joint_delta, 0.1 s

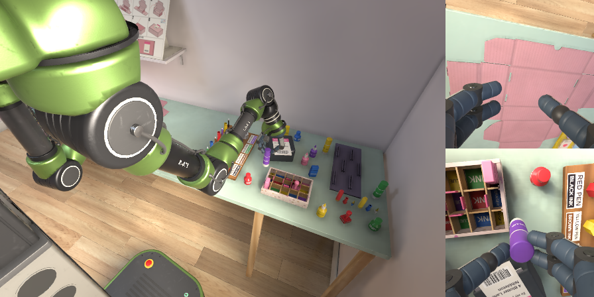R joints -2 28 82 -37 -101 -107, 636 -258 148, -1 6 -100, -17 98 6, 17, tips 0 -17 145, 12 17 146, -12 17 146. L joints 18 -8 132 -50 -101 -108, 378 429 193, 17 22 -96, -28 94 17, 39, tips 0 29 145, 12 -27 146, -12 -27 146. Torso joints 651. Base. Camera -44 -506 792, 61 42 -67, 56 -83 -1

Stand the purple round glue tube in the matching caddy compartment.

R552489537508507444485t500508497i500494498m500492497 L500500500500500500501t500500500i500500500m500500500 B500500500
